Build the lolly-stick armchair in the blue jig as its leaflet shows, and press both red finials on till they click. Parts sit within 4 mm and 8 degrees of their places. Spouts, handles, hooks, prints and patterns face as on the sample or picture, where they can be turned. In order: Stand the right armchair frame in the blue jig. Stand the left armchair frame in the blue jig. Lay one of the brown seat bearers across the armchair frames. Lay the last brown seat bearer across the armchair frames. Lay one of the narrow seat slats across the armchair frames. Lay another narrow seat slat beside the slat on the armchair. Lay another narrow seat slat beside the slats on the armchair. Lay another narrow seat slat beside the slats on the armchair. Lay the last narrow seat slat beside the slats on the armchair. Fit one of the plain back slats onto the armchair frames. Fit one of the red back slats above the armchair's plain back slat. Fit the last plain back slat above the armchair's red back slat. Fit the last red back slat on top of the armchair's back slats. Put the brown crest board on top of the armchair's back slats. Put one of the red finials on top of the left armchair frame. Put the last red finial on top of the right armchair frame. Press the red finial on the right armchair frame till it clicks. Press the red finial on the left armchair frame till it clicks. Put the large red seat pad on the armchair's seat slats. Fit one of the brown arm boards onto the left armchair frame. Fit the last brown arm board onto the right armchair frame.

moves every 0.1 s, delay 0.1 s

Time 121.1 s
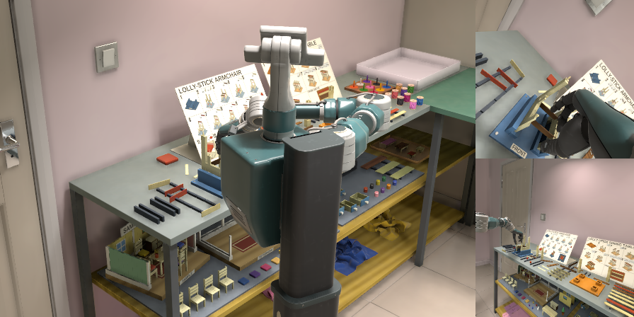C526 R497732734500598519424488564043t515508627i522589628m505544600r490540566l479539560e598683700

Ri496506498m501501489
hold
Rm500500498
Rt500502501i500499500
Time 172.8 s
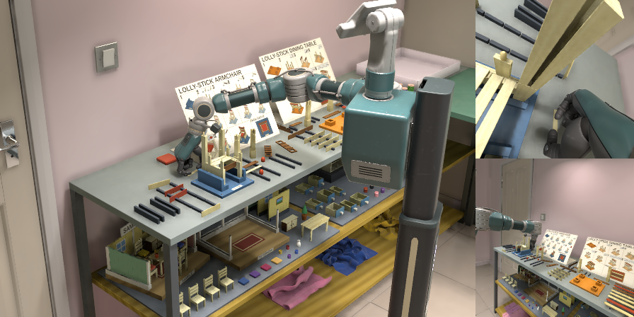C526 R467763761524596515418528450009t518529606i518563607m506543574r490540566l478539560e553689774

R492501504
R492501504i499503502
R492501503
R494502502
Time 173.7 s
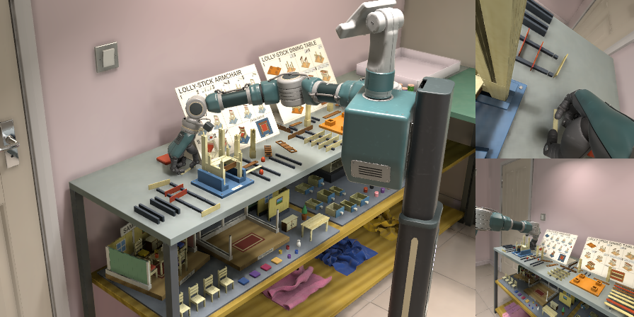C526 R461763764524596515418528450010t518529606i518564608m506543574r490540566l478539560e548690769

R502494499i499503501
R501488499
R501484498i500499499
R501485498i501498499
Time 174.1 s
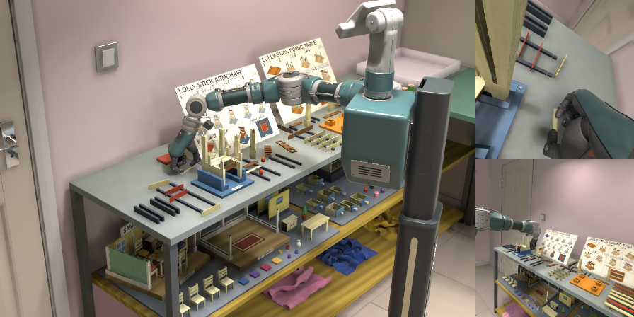C526 R462761764524596515418529450011t518529606i517567609m506543574r490540566l478539560e549689769

R501489498
R501494499
R501497499i500499500
hold
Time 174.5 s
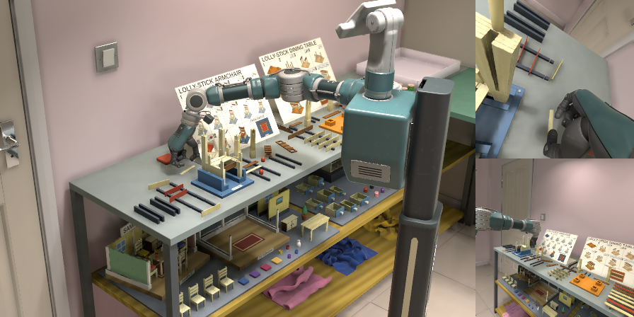C526 R462756764524596516418528450010t518529606i518565608m506543574r490540566l478539560e549687770

hold
R501499499500501501500t499497500i499503500
R500498499499503502500
R500497500498506503500t500498500
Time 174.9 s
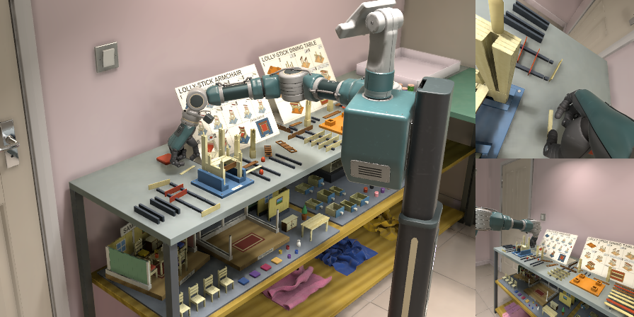C526 R462756764523596515417528451012t517528606i517566608m506543574r490540566l478539560e549687771

R500497501497508505500
R501499501497511507500
R501501501497514508500e516499513
R501501501497514508500
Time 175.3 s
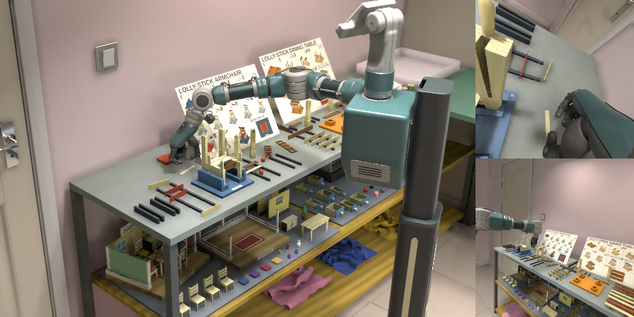C526 R461755764517598508409519462014t517527606i517568608m506543574r490540566l478539560e553687774

R500500501497513508500
R500501500498511507500
R501503500499509506500
R501503500499506504500
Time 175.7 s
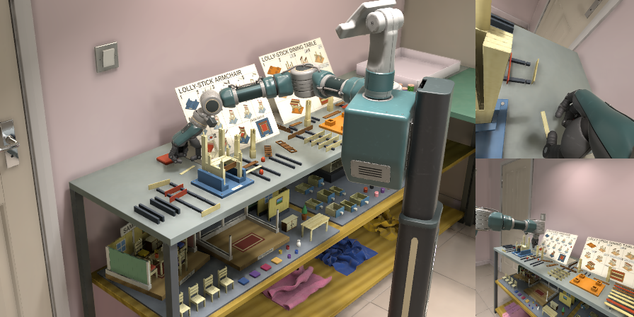C526 R461756765507600502403508479014t517527606i517568608m506543574r490540566l478539560e559686779

R501503500500504502500
hold
R500500498
hold
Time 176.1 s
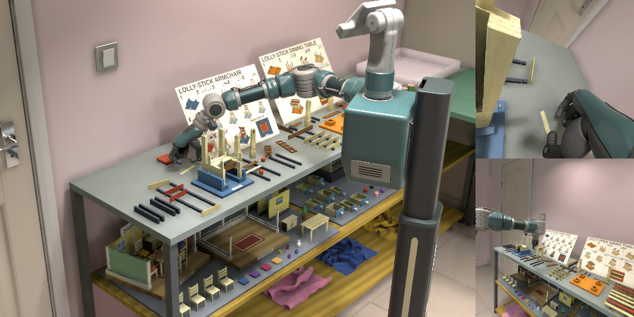C526 R461757765505600502401505484014t517527606i517568608m506543574r490540566l478539560e561687780

hold
R501500498
R501502498499500501500
R500504498
R500505499
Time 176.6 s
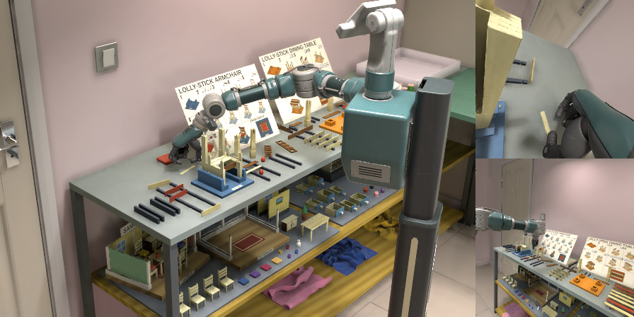C526 R460758765504600501401504484014t517527606i517568608m506543574r490540566l478539560e561687780

R500505498499500500500
R500505498
R500505498
R501505499
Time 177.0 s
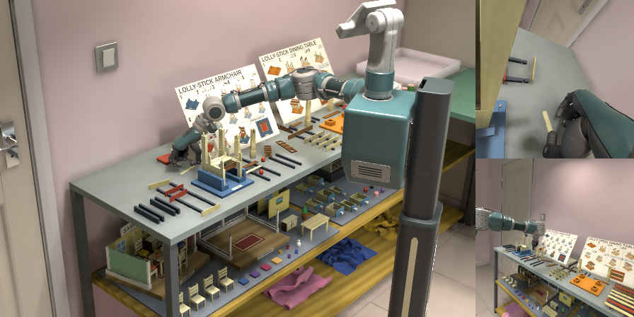C526 R460760765504600500401504484014t517527606i517568608m506543574r490540566l478539560e561689780

R501505499
R501505499
R501505498
R501504498
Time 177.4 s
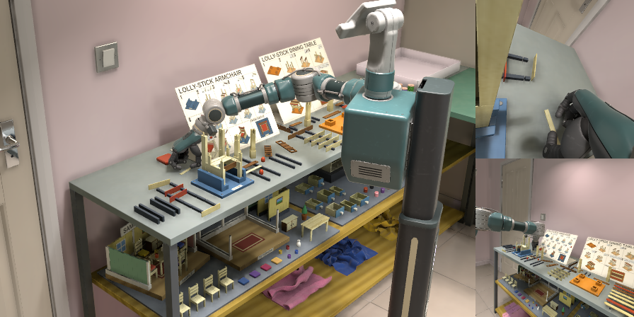C526 R460763765504600500401504484014t517527606i517568608m506543574r490540566l478539560e561690779

R500503499
R500502499
R501501499
R501501499
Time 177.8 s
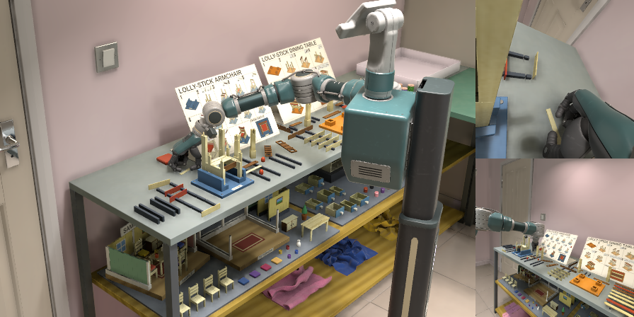C526 R460764765504600500401504484014t517527606i517568608m506543574r490540566l478539560e560691779

R501502499
R501499499
hold
hold
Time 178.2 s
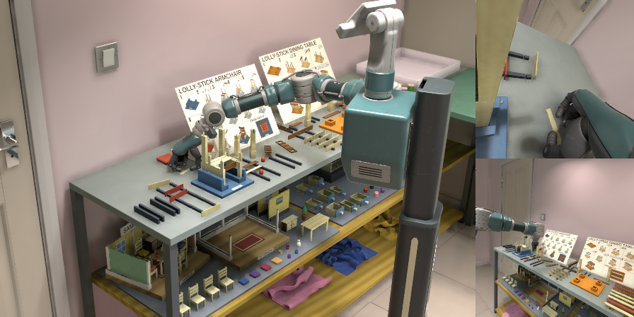C526 R460764765504600500401504484014t517527606i517568608m506543574r490540566l478539560e560691779

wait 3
Rt500503500i500497500
Rt500505500i501495500
Ri501495500
Ri501495500
Ri500495500
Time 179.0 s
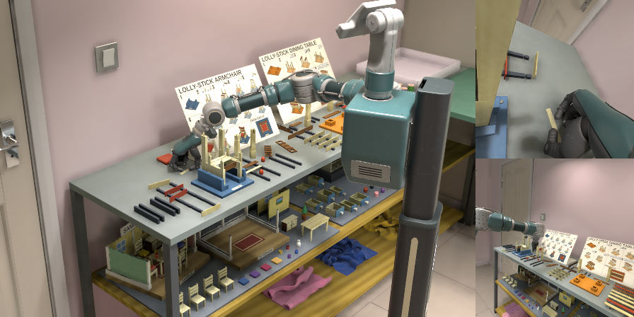C526 R460764765504600500401504484007t517531606i518563608m506543574r490540566l478539560e560691779

Rt500501500i500495500
Rt500502500i500495500
Rt500503500i501495500
Rt500504500i501495500
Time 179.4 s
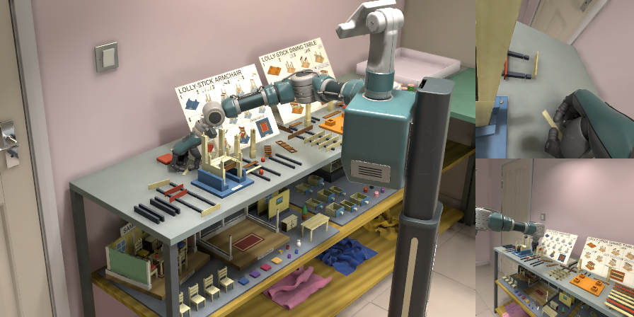C526 R460764765504600500401504484002t517533606i518557608m506543574r490540566l478539560e560691779

Rt500504500i501495500
Rt500500499i500499499
Rt500502498i500497497m500500498r500500498l500500498
R501501499t501503497i501496496m500500497r500500497l501500497
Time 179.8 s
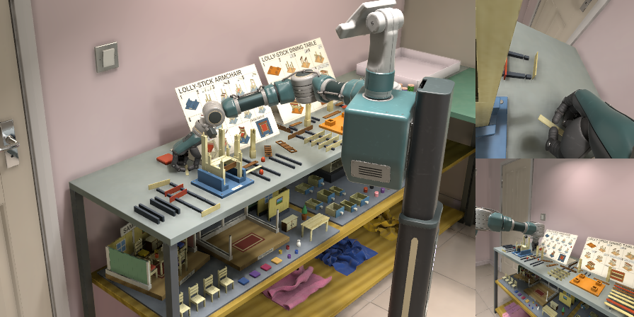C526 R460764765504600500401504484000t517534607i519555609m506543574r490540566l478539560e560691779

Rt501505498i501496498m500500497
Rm500500497r500500497l501501497
Rt500504498m500500497r500500497
Rm500500497l500500498
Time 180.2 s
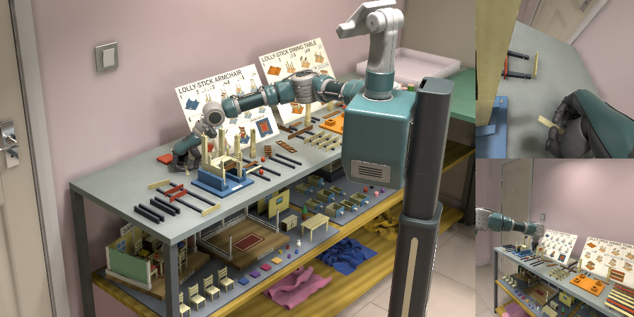C526 R460764765504600500401504484000t518534607i519555608m506543570r490540562l479539556e560691779

Rm500500497r500500497l500500498
hold
Rm500500497r499501498l500501498
hold
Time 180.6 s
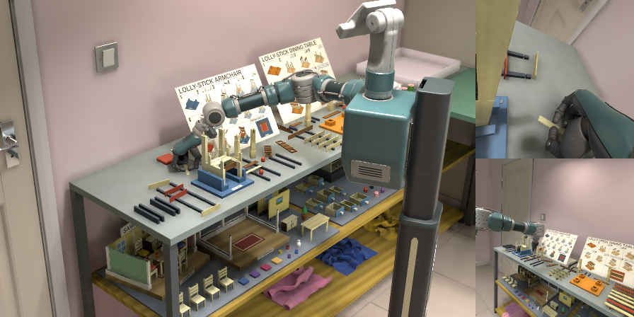C526 R460764765504600500401504484000t518534606i519555608m506543567r491540559l479540554e560691779

hold
R501495498m500501499r500501499l500501499
R501489498
R501479498
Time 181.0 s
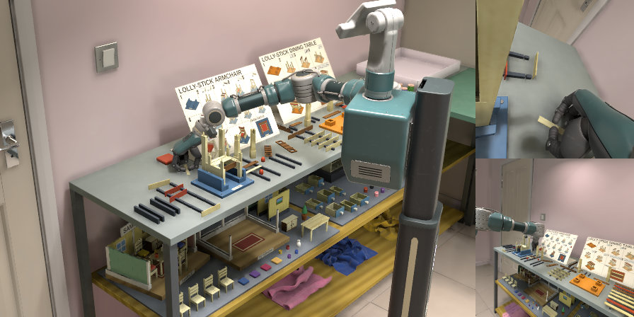C526 R460763765504600500401504484000t517534606i519555608m506544564r490542558l478541552e560691779

R502470497500501500500
R506461494500504501500
R510454491500506501500e513475510
R514451489500507501500e513472510
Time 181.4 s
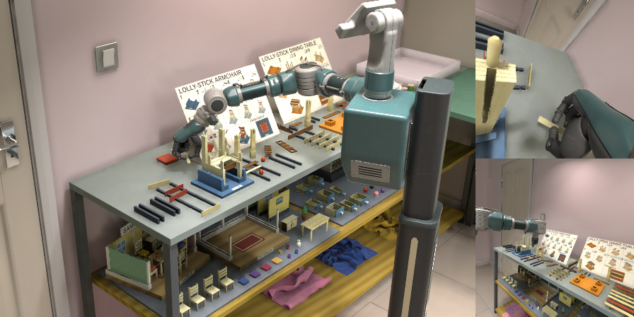C526 R462750764503600500401503488000t517534606i519555608m506544564r490542558l478541552e563686782

R515450488500508500500e513474508
R515450487500509500500e512476506
R515449486500509501500e510474504
R518454484500510501500
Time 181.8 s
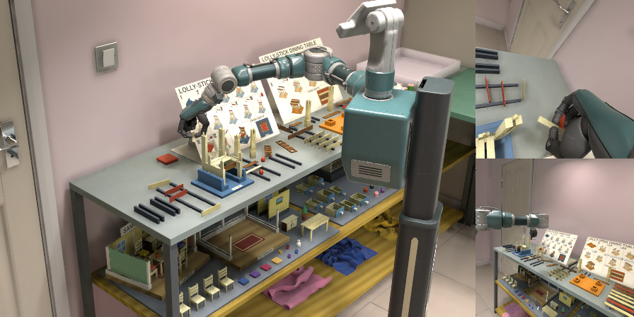C526 R467729759501600499400501500000t517534606i519555608m506544564r490542558l478541552e569674785

R521457482500512501500
R525467479500515501500
R528477476500517501500
R529488475500518501500
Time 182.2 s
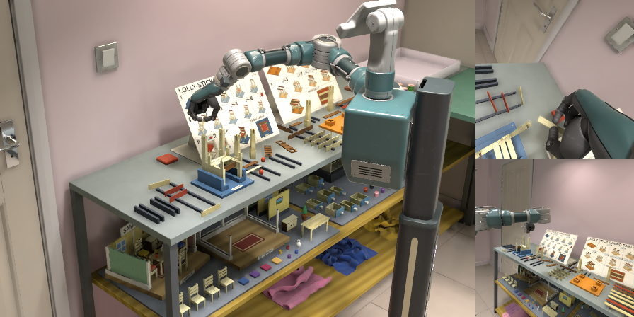C526 R477713751499600499402499519000t517534606i519555608m506544564r490542558l478541552e574665787

R529498475501518501500
R529512475501517501500e496496497
R528523475501517501500
R524530479501515501500
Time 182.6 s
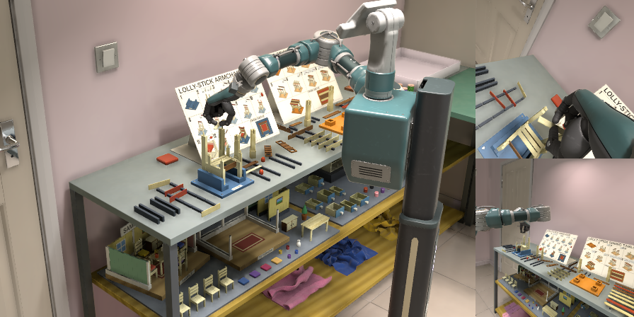C526 R489714741497600501410496544000t517534606i519555608m506544564r490542558l478541552e575662787

R519534483500512501500
R514532487500509500500
R511526490500506500500
R508517492500504500500e494506498
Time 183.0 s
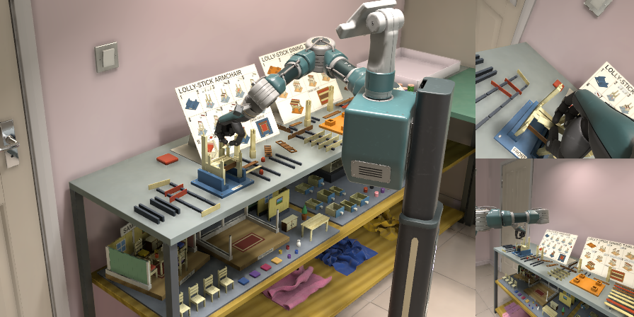C526 R496727735496600502419495558000t517534606i519555608m506544564r490542558l478541552e570666785

R505511495500503500500
hold
R501502498
hold
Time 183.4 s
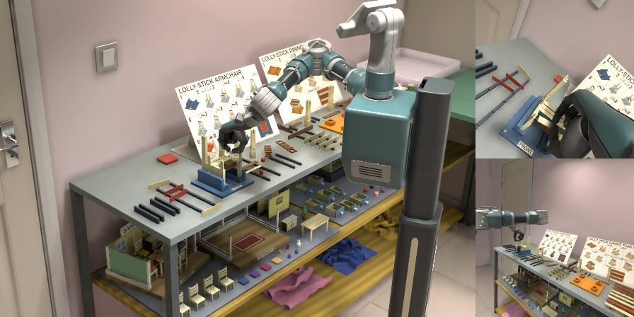C526 R498731734495600502421495561000t517534606i519555608m506544564r490542558l478541552e567668784

hold
R498500501501504501500
R495500504502509503500
R493501504503511503500
R493502505502510503500
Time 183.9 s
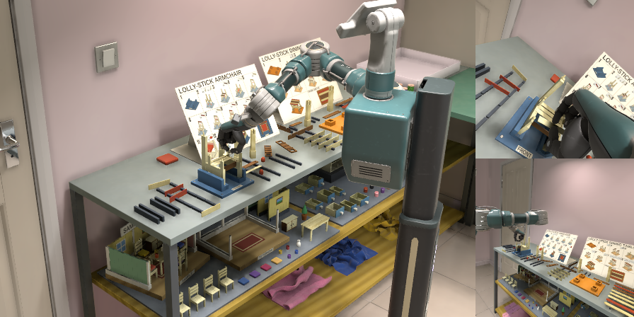C526 R496732735493600504426492567000t517534606i519555608m506544564r490542558l478541552e566669783

R492508506501506502500
R491514508501502501500
R492520507
R494522506e499509500
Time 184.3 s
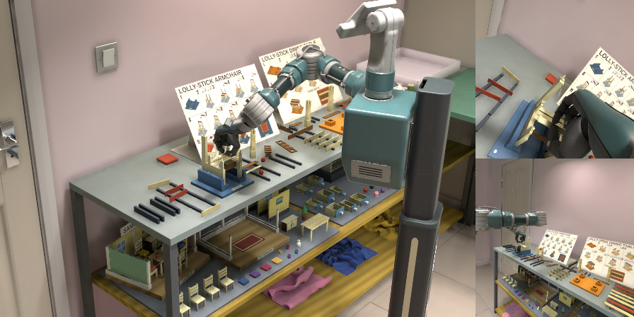C526 R492736738492599507431489572000t517534606i519555608m506544564r490542558l478541552e563672782

R496518503e499506500
R497512500
R499508499
R500505499
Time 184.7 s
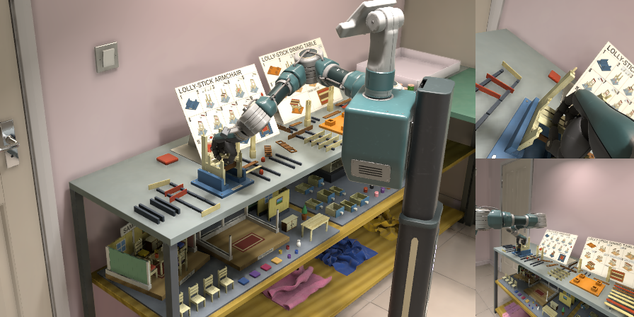C526 R491743740492599507431489572000t517534606i519555608m506544564r490542558l478541552e562675781

R502502499
R504502499
R505502498
R503501497
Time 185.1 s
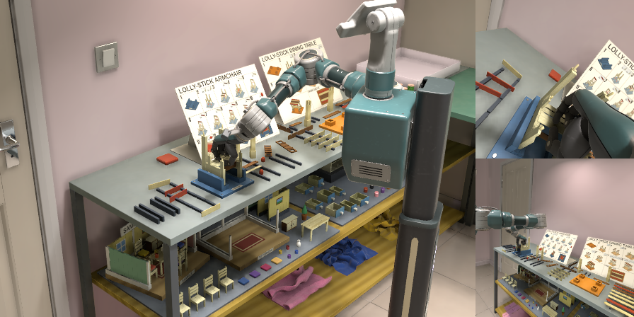C526 R491744740491599507431489572000t517534607i519555608m506544564r490542558l478541552e562676781

R502501497
hold
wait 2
Rt501504498
R501500498t501502499i500498499
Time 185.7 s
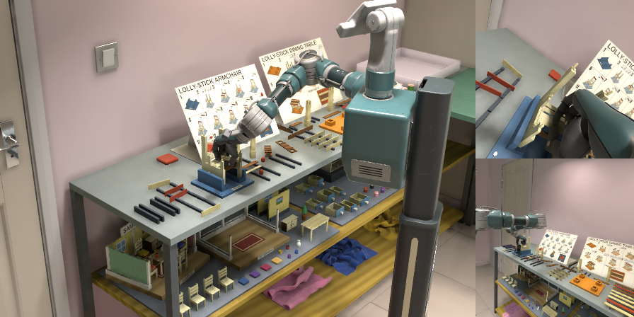C526 R492744739491599507431489572000t517534607i519555608m506544564r490542558l478541552e562676781

Rt500499500i500500501
R501498498i500501500
R501496499t500498500i500502500
R501494499t500497500i500505500m500500501r500500501l500500501
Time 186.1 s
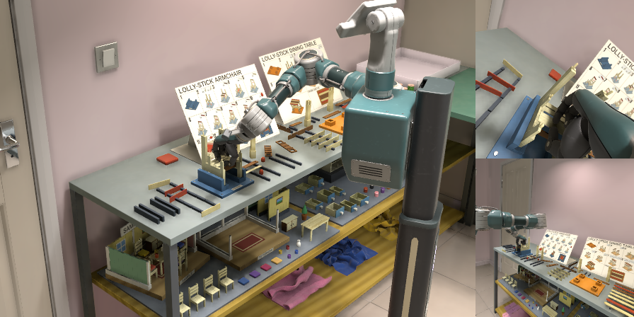C526 R492744739491599507431489572001t518533607i519555608m506544564r490542558l478541552e562676781

R502492498t500494501i499509500m500499505r500500503l500500503
R507487497500499500500t500497500m500499507r500499504
R513481497500498500500m500499507r500500504l501498505
R522475497500496499500i499501500m500500505r500501503e518485510
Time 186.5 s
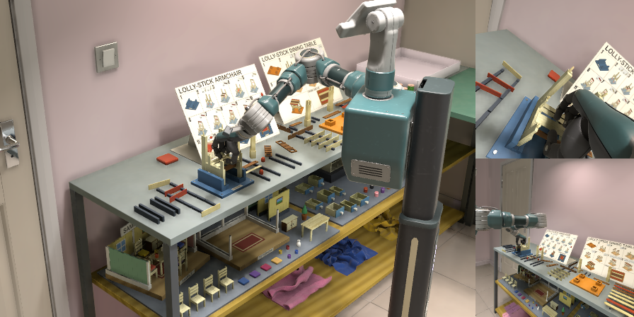C526 R493740739491599507431489571010t518528607i519563608m506543569r490541560l478541554e563674782

R529472499500494499500r500500502e526483513
R531477503500493498500r500500502l500500502e532487515
R530486508499492498500
R526499516499491498500m500500501r500499501l500500501
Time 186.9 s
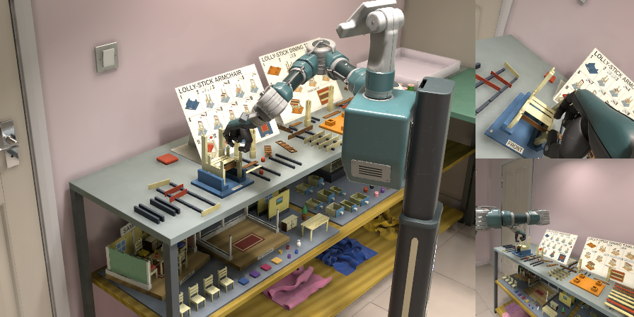C526 R504730739492600506425490566010t518529607i518564608m506543573r490541564l479539558e573668787

R521512523500490498500r500499501
R513527527500491498500
R506536528500492498500r500499501
R501537525500494498500e525513506
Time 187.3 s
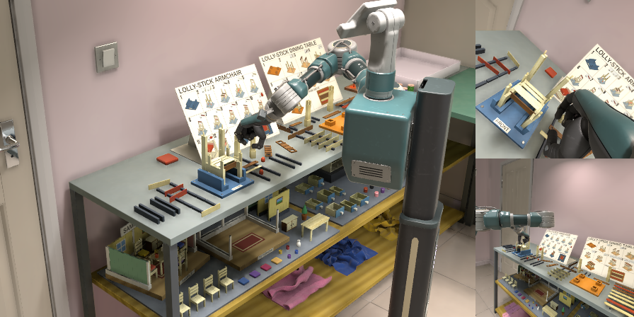C526 R513734749494600504417493555010t518529607i518564608m507543574r490541565l478539559e591672793

R499534521500495499500e516509503
R497528516500497500500
R498523511500498500500
R499517505
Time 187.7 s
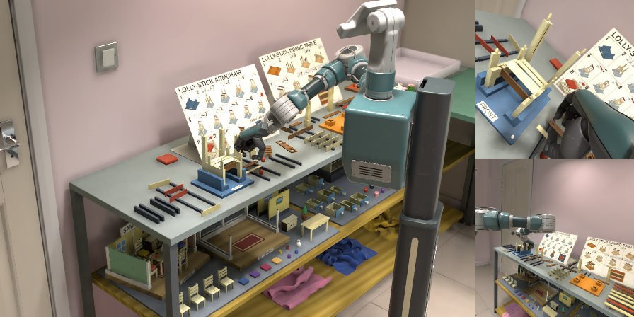C526 R512749758496600504413495549010t518529607i518564608m507543574r490540566l478539559e598677795

R500511501
hold
hold
R500499499
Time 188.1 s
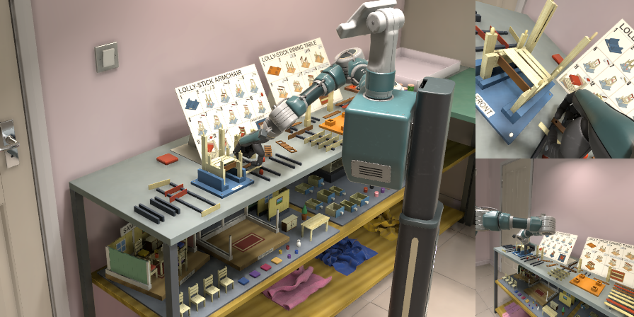C526 R512755760496600503412495548010t518529607i518564608m507543574r490540566l478539559e598679795

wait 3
R501501498
R501503498
R502505498
R502505498
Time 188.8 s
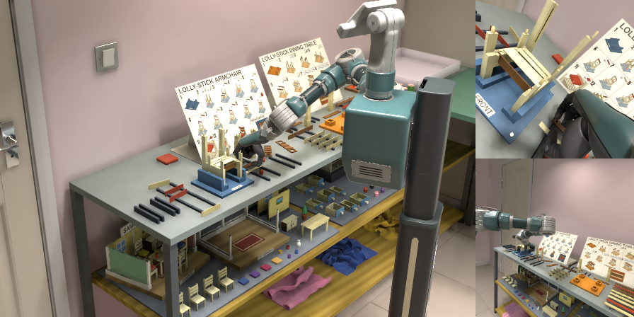C526 R512755760496600504412495548010t518529607i518564608m507543574r490540566l478539559e598679795

R502505498
R501505498
R501505499
R501505499500500499500
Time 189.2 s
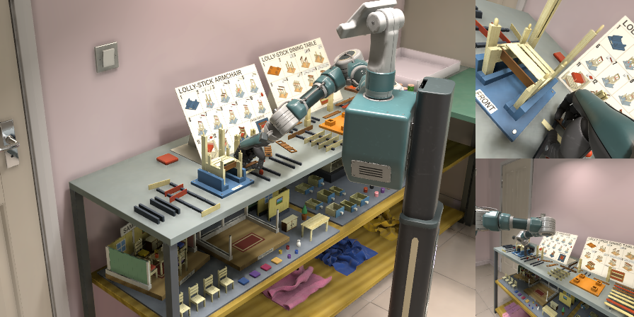C526 R513758760496600504412495548010t518529607i518564608m507543574r490540566l478539559e597680795

R501506499
R501506498
R501505499
R501503499
